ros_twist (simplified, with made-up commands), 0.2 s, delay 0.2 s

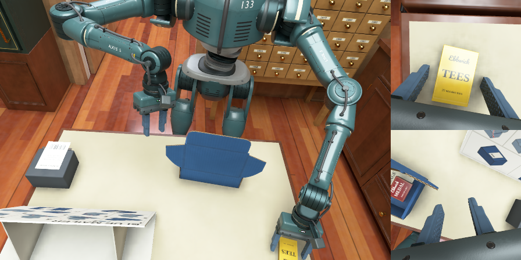R 448 -149 242, 27 1 -96, 68 -71 18, 40. L 640 310 18, 37 -3 -93, -7 -100 0, 83. Base. Camera 941 7 809, -67 -5 -74, -16 98 8

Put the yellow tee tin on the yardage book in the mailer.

right_twist: {linear: {x: 0.000, y: 0.000, z: 0.000}, angular: {x: 0.00, y: 0.00, z: 0.00}}
right_gripper: {position: 0.040}
left_twist: {linear: {x: 0.000, y: 0.000, z: 0.000}, angular: {x: 0.00, y: 0.00, z: 0.00}}
left_gripper: {position: 0.049}
cmd_vel: {linear: {x: 0.000, y: 0.000}, angular: {z: 0.00}}
